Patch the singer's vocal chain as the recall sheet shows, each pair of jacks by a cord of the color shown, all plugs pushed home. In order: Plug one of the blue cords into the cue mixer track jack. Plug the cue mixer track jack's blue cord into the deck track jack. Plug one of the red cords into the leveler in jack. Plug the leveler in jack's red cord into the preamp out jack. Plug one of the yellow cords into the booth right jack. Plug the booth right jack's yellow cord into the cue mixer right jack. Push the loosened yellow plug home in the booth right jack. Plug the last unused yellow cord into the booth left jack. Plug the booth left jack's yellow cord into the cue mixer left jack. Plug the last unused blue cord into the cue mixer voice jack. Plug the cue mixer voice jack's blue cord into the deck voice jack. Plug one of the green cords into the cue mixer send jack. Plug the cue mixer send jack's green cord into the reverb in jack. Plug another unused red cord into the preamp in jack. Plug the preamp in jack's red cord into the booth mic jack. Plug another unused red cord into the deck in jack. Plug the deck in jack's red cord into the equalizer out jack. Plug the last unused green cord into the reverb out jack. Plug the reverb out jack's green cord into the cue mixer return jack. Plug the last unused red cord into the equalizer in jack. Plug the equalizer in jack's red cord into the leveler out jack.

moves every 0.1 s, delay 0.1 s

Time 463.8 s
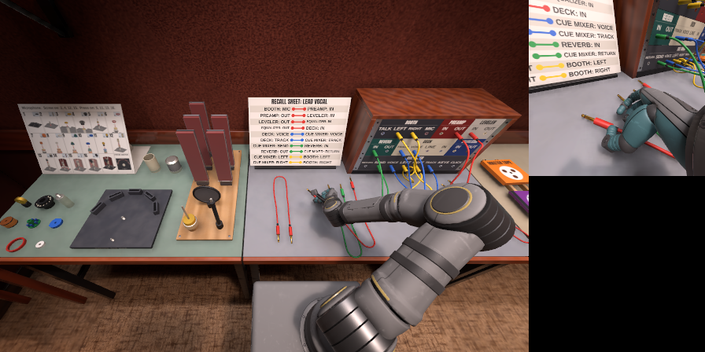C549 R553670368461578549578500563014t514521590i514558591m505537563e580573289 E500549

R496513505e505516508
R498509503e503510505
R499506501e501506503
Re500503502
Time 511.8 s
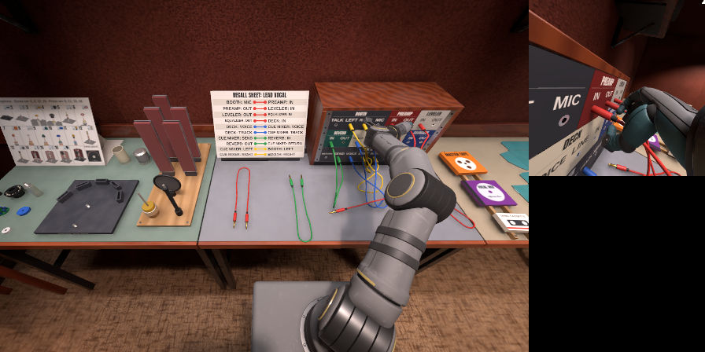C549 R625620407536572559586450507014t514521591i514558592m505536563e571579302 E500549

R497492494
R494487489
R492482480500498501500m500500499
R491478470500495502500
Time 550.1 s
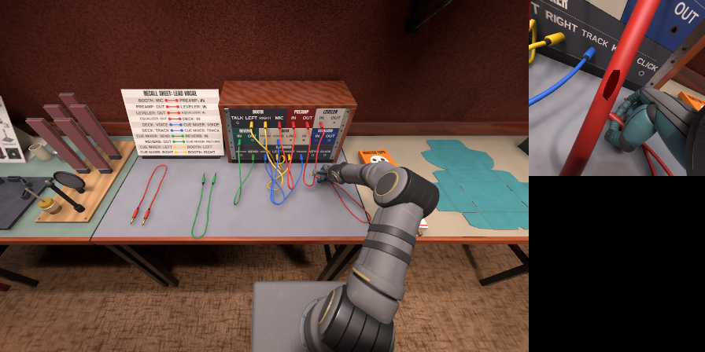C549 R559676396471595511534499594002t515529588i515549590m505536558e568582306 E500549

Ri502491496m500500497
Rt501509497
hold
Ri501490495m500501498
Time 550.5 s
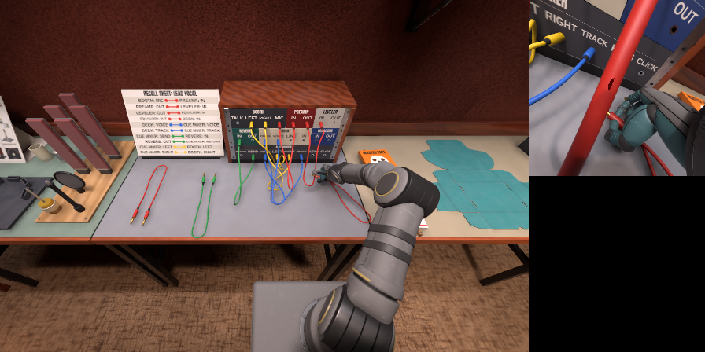C549 R559676396471595511534500594001t515529589i516549591m505536555e568582306 E500549

hold
hold
hold
hold
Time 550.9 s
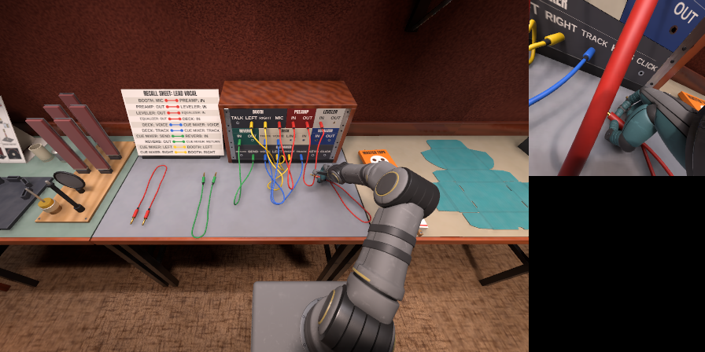C549 R559676396471595511534500594002t515529589i515549591m505537553e568582306 E500549

hold
R494501500501500506500
R488502499503500512500
R482502498506500518500
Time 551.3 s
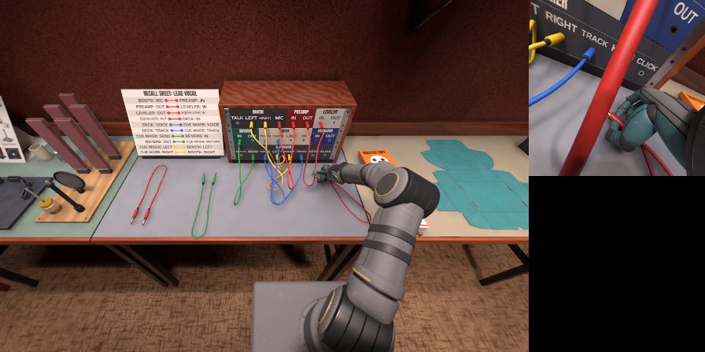C549 R559676396470595511534500594002t515529589i515549591m505537553e568582306 E500549

R481502498507499520500
R484502498507499522500
R491502499507500522500
R497501500507500519500e545561469
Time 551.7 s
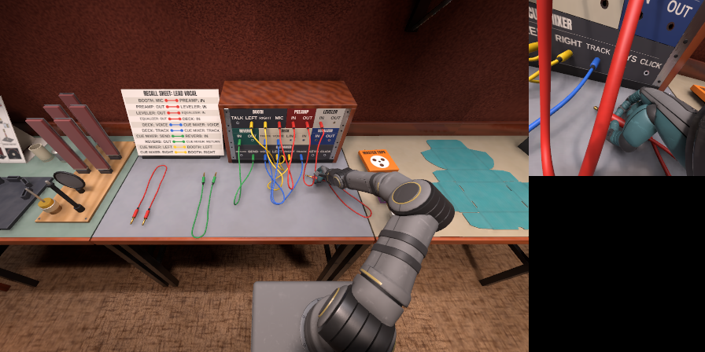C549 R553676396452586517533500594001t514529589i515549591m505537553e579589301 E500549

R500500501506500515500
R501500501504500510500
hold
hold
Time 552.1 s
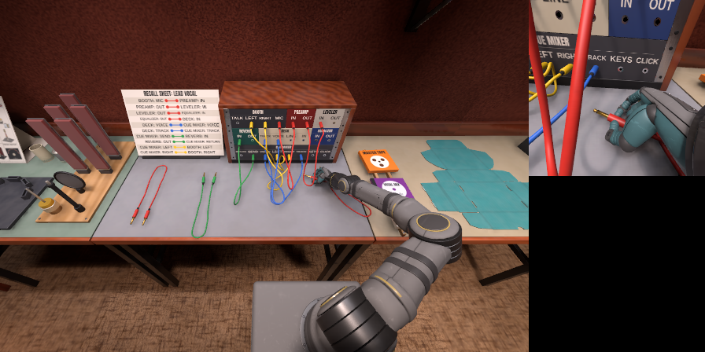C549 R552676396437575522533500594002t514529589i515549591m505538553e590606293 E500549

hold
hold
R500498500
R501494499
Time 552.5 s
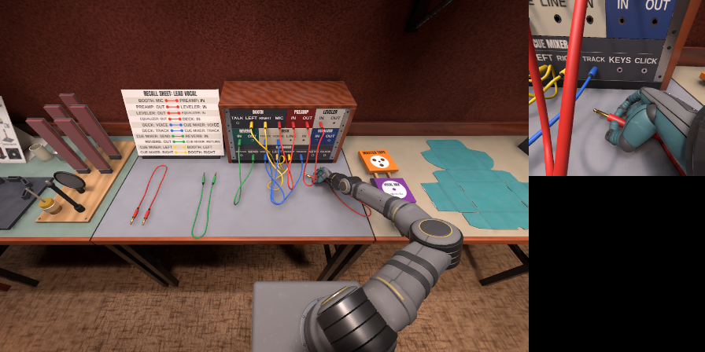C549 R552675396436574522533500594002t514529589i515549591m505538553e591608292 E500549

R503487497
R507480495t503507498i502492495m500500499
R515473489501502503500t503503499i501495497
R524469483502504506500t502502499i500496497
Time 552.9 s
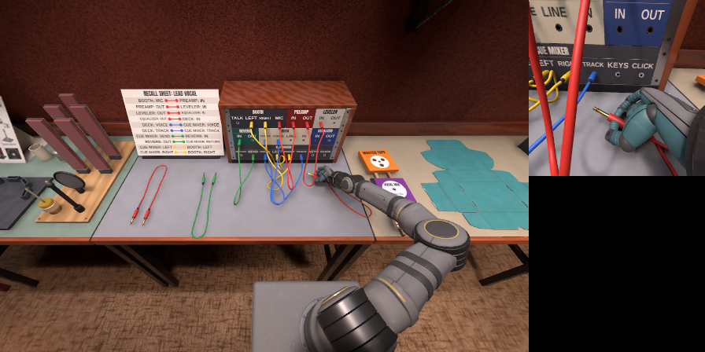C549 R553671395436573522533500594002t515529590i516548591m505538553e592606290 E500549

R534466476504506510500
R540464471506508513500t501504499
R539459467507510516500i501496498
R533454465508511518500t501506498i501495498
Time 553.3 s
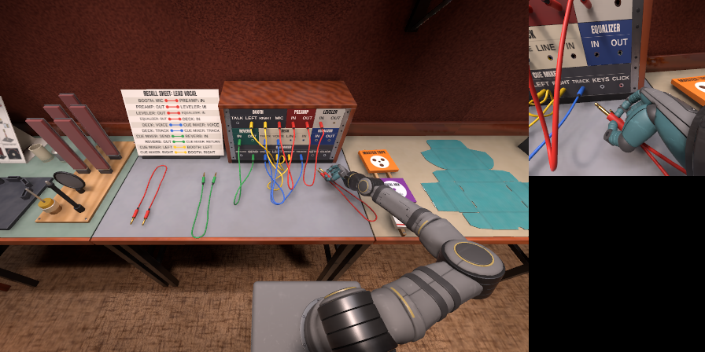C549 R564660387430565531540500592003t515528590i515548591m505537552e599606278 E500549

R525448465510512519500t501507497i501494497
R518445466512513520500t501508497i501493496
R513443467513514521500t502508496i502492495
R510442468514515521500t502509496i502491495
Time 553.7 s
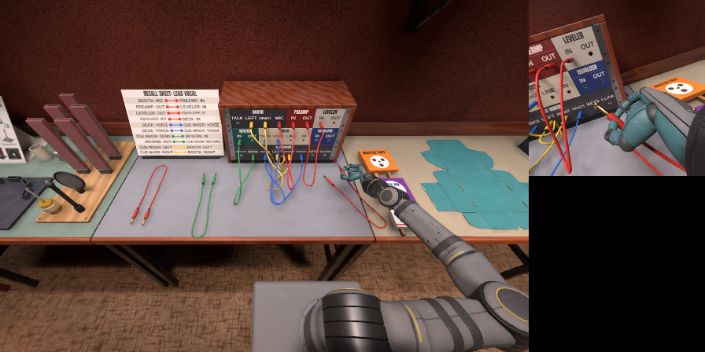C549 R572643377424545547553500585002t515529590i515548591m505537552e603607258 E500549

R508441469516515522500
R507441470517515521500t501510496i501490494
R506440473519515521500e490488462
R505439475520516520500e489483469
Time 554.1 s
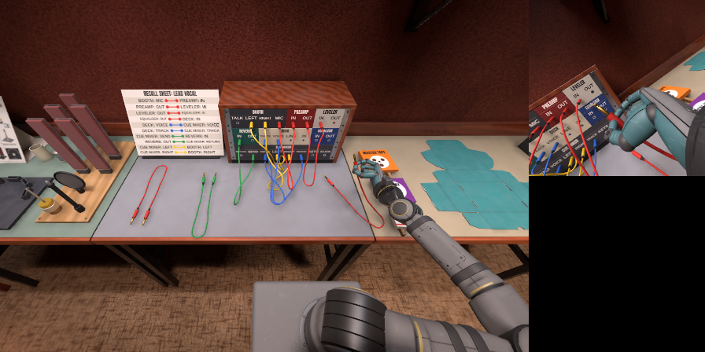C549 R575623367427517566567500574002t515529590i515548591m505537552e601604242 E500549

R504437478521516519500
R503436480521516519500
R503436483521515517500
R503435486522515516500
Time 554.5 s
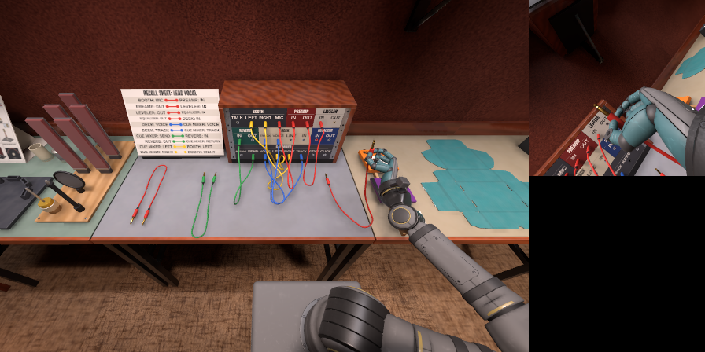C549 R577600360440485578579500561001t515529590i515548591m505537552e598597233 E500549

R503435488522515514500
R503434489521514512500
R502434489520513511500
R502434489519512509500
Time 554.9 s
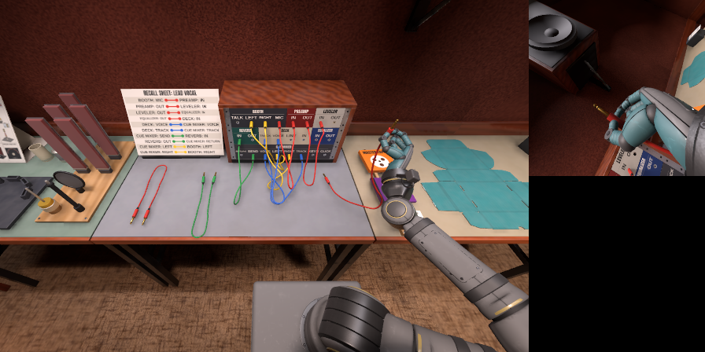C549 R579578356457458580588500547001t515529590i515548591m505537552e596593232 E500549

R502434489518512508500
R503433489516510507500
R502433489512508505500
R502433489509505503500
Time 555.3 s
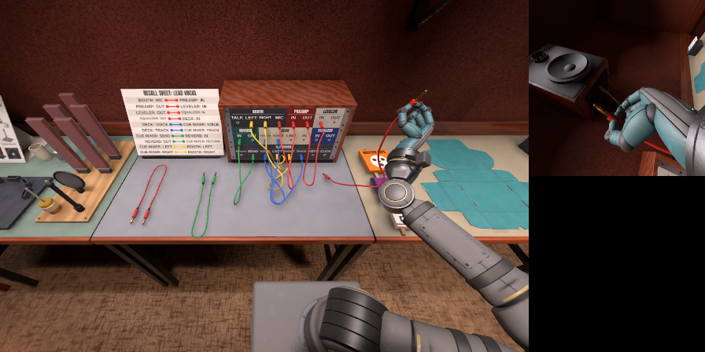C549 R580556352472440575593500536001t515529590i515548591m505537552e596589236 E500549

R502433489e488475495
R503434489
R503440490
R502449492
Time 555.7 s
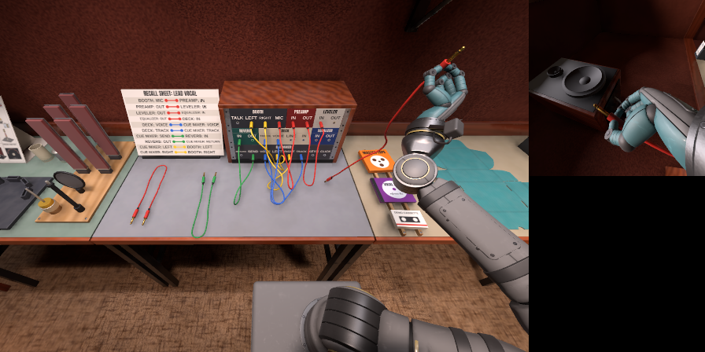C549 R581534348475435572595500532001t515529590i515548591m505537552e593582236 E500549

R501462494
R501472496
R501482497
R501488499
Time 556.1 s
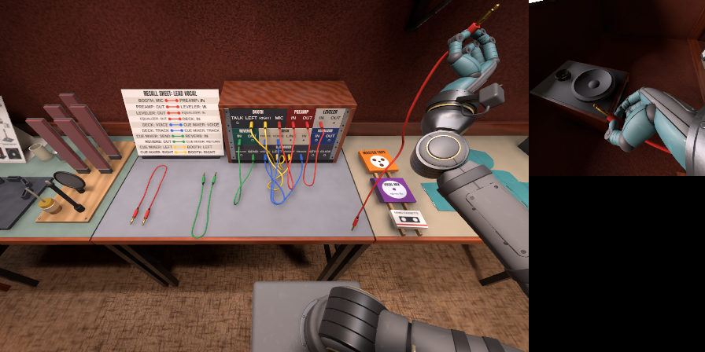C549 R581521345475435572595500533001t515529590i515548591m505537552e590576234 E500549

hold
R500497501t503509496
hold
hold
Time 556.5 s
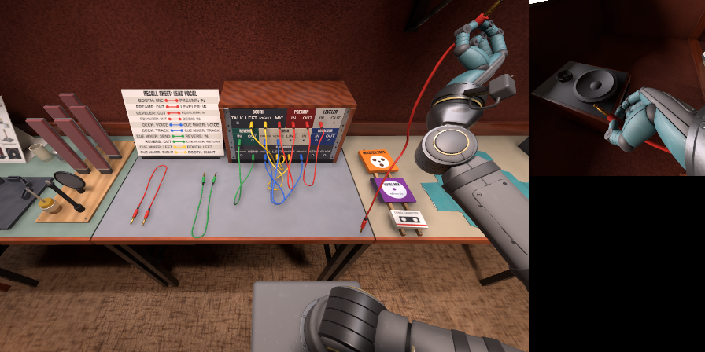C549 R581519345475435572595500532001t515529590i515548591m505537552e589575234 E500549

hold
hold
hold
R500500502
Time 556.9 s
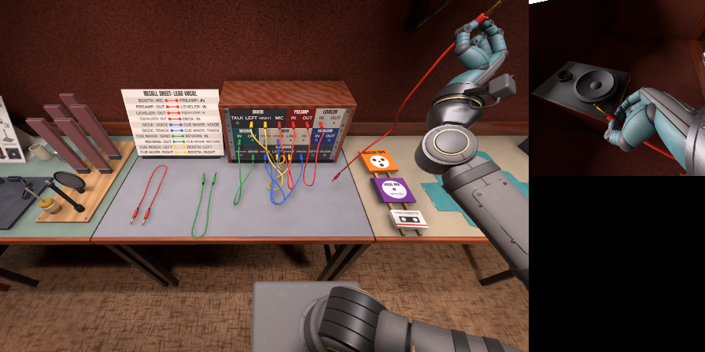C549 R581519345475435572595500532002t515529590i515548591m505537552e589575234 E500549

hold
hold
hold
hold
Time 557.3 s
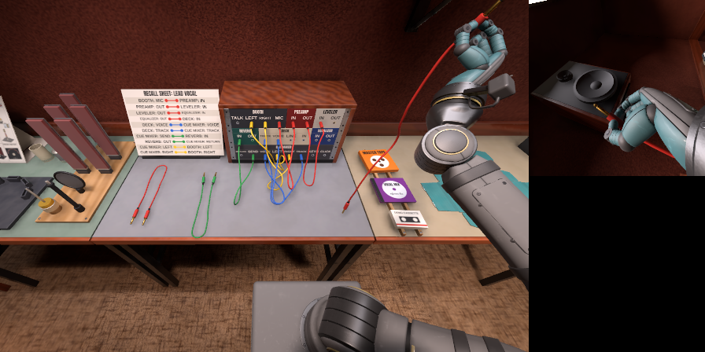C549 R581519345475435572595500532002t515529590i515548591m505537552e589575234 E500549

hold
hold
hold
hold
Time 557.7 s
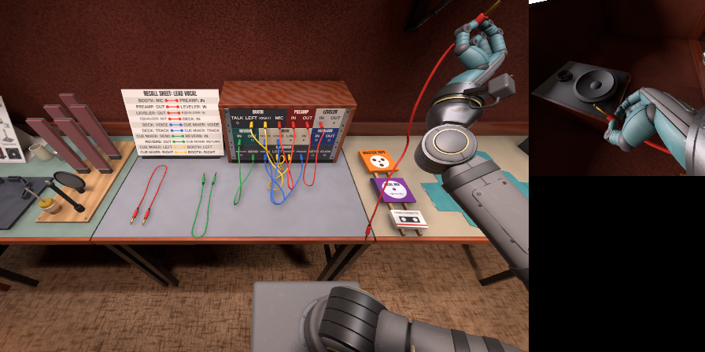C549 R581519345475435572595500532002t515529590i515548591m505537552e589575234 E500549

hold
hold
hold
hold
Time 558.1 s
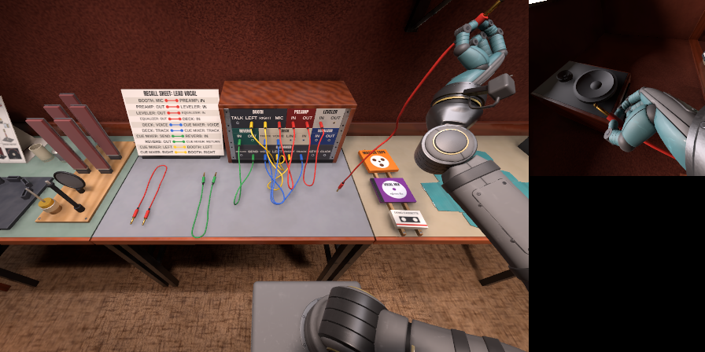C549 R581519345475435572595500532002t515529590i515548591m505537552e589575234 E500549

hold
hold
hold
hold
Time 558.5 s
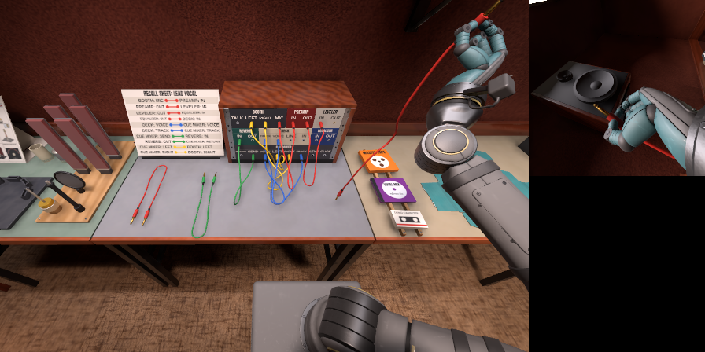C549 R581519345475435572595500532002t515529590i515548591m505537552e589575234 E500549

hold
hold
hold
hold
